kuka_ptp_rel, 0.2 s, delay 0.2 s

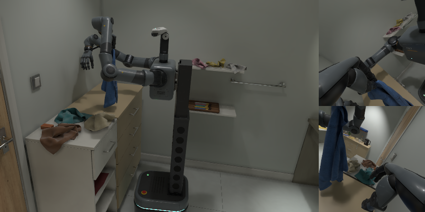R joints 75 37 -24 67 103 -100 -32, 625 -87 1245, -20 15 -97, 12 98 12, 62, tips 17 7 124, 27 86 125, 6 87 125, -16 86 121. L joints 86 44 -18 97 126 -101 -15, 416 17 1420, -4 -13 -99, 29 95 -14, 0, tips 15 -39 124, 24 -50 125, 6 -52 125, -13 -48 121. Torso joints 722. Base. Camera -64 1776 1735, 7 -92 -38, -99 -9 5

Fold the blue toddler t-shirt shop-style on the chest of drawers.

R: PTP_REL {A1 -1.55, A2 0.89, A3 -0.91, A4 1.21, A5 3.02, A6 -2.10, A7 2.46}
R: GRIP(62.8)
L: PTP_REL {A1 0.69, A2 -1.81, A3 -0.64, A4 0.44, A5 0.12, A6 0.71, A7 -0.08}
SET_torso({t1 1.3})
